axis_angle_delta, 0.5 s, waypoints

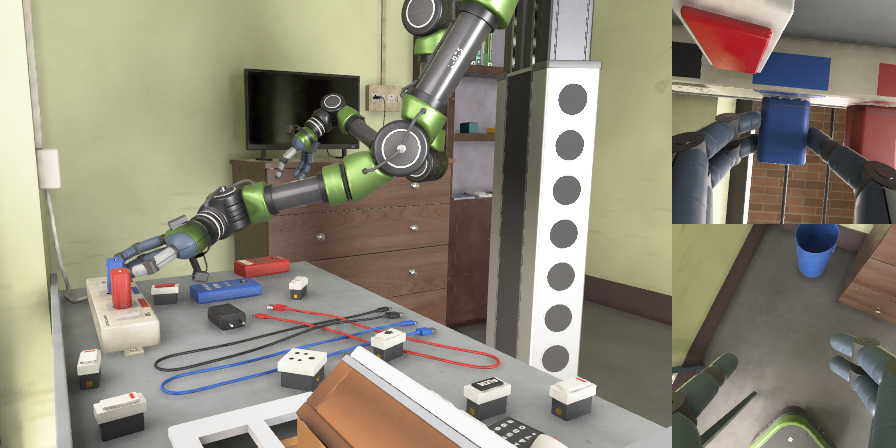R 440 -449 904, 41 -26 -87, -62 -79 -6, 82, tips 0 -50 145, 12 49 146, -12 49 146. L 738 278 791, 86 35 -36, -38 93 0, 35, tips 0 25 144, 12 -26 145, -12 -26 146. Base. Camera 481 1159 1003, -11 -98 -16, -99 11 0

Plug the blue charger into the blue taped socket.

right position: 0.2 0.1 -0.1; rotation: -0.42 0.91 0.00 0.2; gripper: 8.2; thumb: 0.0 0.0 0.0; index: 0.0 0.0 0.0; middle: 0.0 0.0 0.0
left position: 0.0 0.1 -0.8; rotation: -0.87 0.48 0.13 1.2; gripper: 2.0; thumb: 0.0 -4.3 -2.6; index: 0.0 3.7 -1.5; middle: 0.0 3.7 -1.6
base: 0.0 0.0 0.0
